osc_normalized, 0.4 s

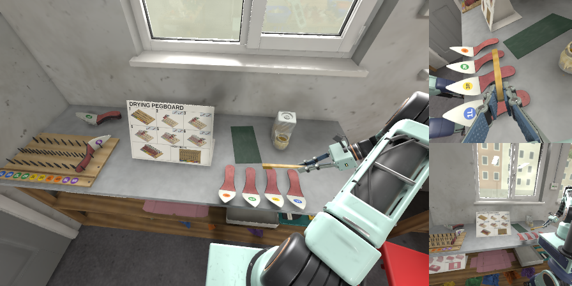R 460 -198 109, 1 74 -67, 99 -12 -11, 13. Base. Head 6 49. Camera -2 143 757, 66 7 -75, 10 -99 0

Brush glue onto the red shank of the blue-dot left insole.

[-0.140, -0.012, -0.232, 0.196, -0.182, 0.104, 0.87, 0.000, 0.000, 0.000, 0.000, 0.000]
